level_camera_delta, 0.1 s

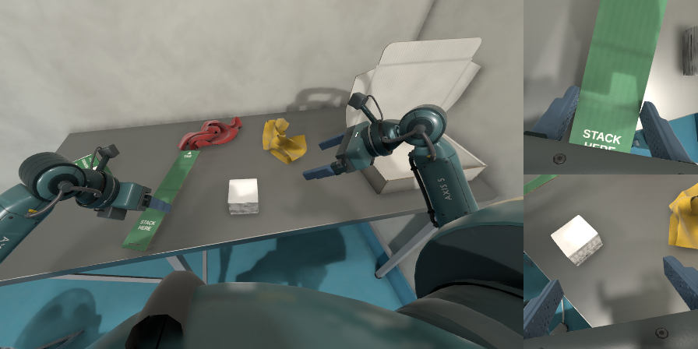R 133 340 378, -66 67 34, 46 1 89, 110. L -262 422 298, 26 89 36, 96 -20 -21, 67. Base. Camera 1315, 0 72 69, 100 0 0

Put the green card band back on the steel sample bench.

R500500500500500500500 L517507534497486508497 B500500500
